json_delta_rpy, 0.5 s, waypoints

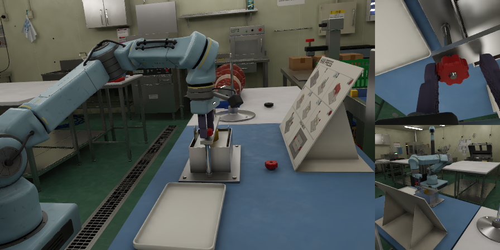R 246 -447 135, 0 0 -100, 97 -22 0, 45. Camera -492 -551 364, 95 19 -27, 17 -98 -8

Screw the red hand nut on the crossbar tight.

{"arm": {"position": {"x": -5.0, "y": -12.5, "z": 0.3}, "rotation": {"roll": 0.0, "pitch": 0.0, "yaw": 36.8}}}
